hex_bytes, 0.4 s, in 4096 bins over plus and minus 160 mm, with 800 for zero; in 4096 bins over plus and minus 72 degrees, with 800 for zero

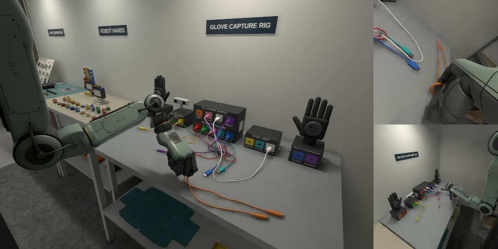R -18 440 565, -2 100 -4, 73 -2 -69, 13, tips 22 34 129, 23 79 131, 8 53 90, -13 48 80. Base. Camera 467, 0 40 92, 100 -1 0

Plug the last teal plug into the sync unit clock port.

9257946428008A86E5E18800800800800800800800800800800800800800800800
